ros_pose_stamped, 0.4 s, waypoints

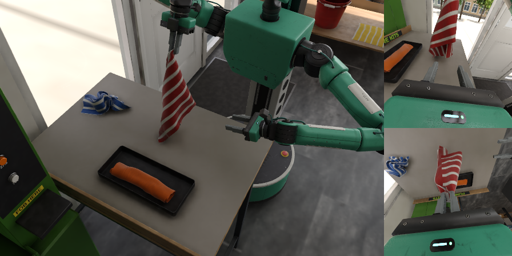R 508 -147 1230, 34 3 -94, -11 99 0, 10. L 484 106 991, 11 -96 -26, -99 -12 0, 50. Base. Camera 1279 500 1941, -54 -39 -75, -59 81 0
right_pose: {position: {x: 0.5085, y: -0.1467, z: 1.2303}, orientation: {x: -0.053, y: 0.984, z: 0.008, w: 0.172}}
right_gripper: {position: 0.0104}
left_pose: {position: {x: 0.4836, y: 0.1059, z: 0.9913}, orientation: {x: 0.592, y: -0.528, z: 0.456, w: 0.404}}
left_gripper: {position: 0.0502}
base: {forward: 0.0000, left: 0.0000, turn_left: 0.000}

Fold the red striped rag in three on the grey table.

right_pose: {position: {x: 0.5087, y: -0.1480, z: 1.2296}, orientation: {x: -0.053, y: 0.984, z: 0.007, w: 0.173}}
right_gripper: {position: 0.0052}
left_pose: {position: {x: 0.4829, y: 0.1052, z: 0.9914}, orientation: {x: 0.592, y: -0.528, z: 0.456, w: 0.404}}
base: {forward: 0.0001, left: 0.0000, turn_left: 0.000}
